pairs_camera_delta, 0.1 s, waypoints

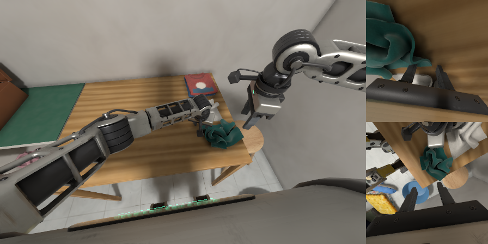R 208 -12 403, 0 57 82, 19 -81 56, 51. L 94 15 633, 14 36 92, -94 -25 24, 47. Base. Head -8 55. Camera 543, 0 -57 -82

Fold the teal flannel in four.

R: position x=-1 y=-1 z=+1 rotation rx=+0.1 ry=-0.1 rz=+0.3 | L: position x=+0 y=+1 z=+2 rotation rx=-0.2 ry=+0.1 rz=+0.4 grip=+1 | base forward=+0 left=+0 turn_left=+0.0
